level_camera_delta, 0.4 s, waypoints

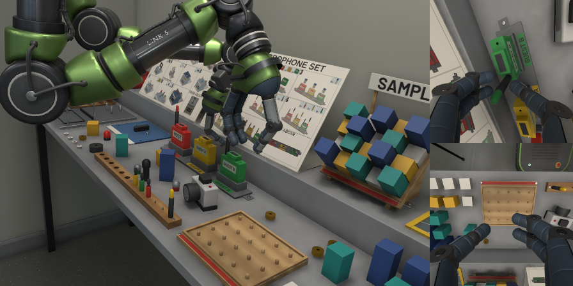R 78 230 624, 0 100 0, -68 0 73, 29, tips 0 -23 145, 12 22 146, -12 22 146. L 66 362 983, 31 95 6, -93 32 -18, 20, tips 0 19 145, 12 -18 146, -12 -18 146. Base. Camera 501, 3 36 93, 100 -8 0

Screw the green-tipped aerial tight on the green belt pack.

R500500500500500500499t500500500i500501500m500499500 L504500502500386500499t500501500i500500500m500499500 B501500500
